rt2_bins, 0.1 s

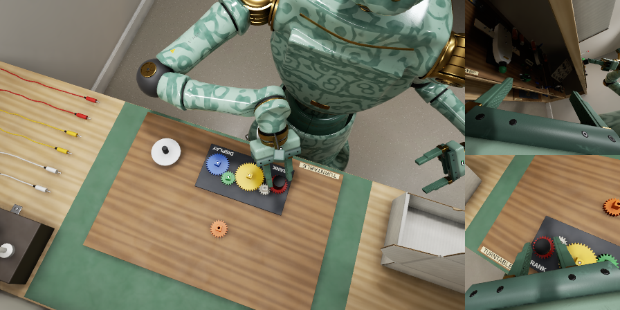R 462 -42 871, 43 36 -83, 65 -76 0, 42. L 234 366 709, 71 -66 -24, -30 -60 74, 110. Base. Camera 764 -58 1739, -34 -12 -93, -37 93 1

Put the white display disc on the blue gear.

0 129 117 136 127 130 118 176 128 128 128 128 128 128 0 128 128 128
